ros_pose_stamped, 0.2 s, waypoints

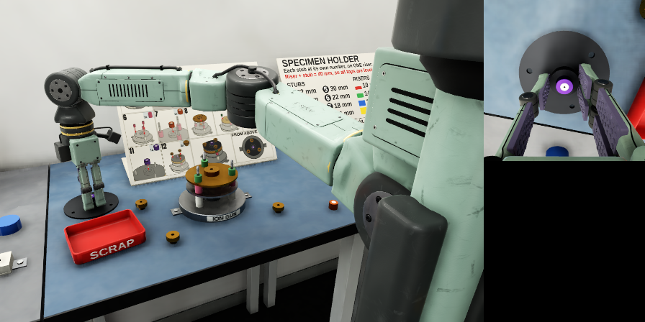R 750 383 24, -1 0 -100, -93 -36 1, 34. Base. Camera -15 299 418, 86 -31 -40, -34 -94 1
pose: {position: {x: 0.7504, y: 0.3828, z: 0.0242}, orientation: {x: 0.824, y: -0.567, z: -0.002, w: 0.002}}
gripper: {position: 0.0344}
base: {forward: 0.0000, left: 0.0000, turn_left: 0.000}

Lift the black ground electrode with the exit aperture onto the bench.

pose: {position: {x: 0.7504, y: 0.3828, z: 0.0242}, orientation: {x: 0.822, y: -0.569, z: -0.001, w: 0.002}}
gripper: {position: 0.0406}
base: {forward: -0.0001, left: -0.0001, turn_left: 0.000}
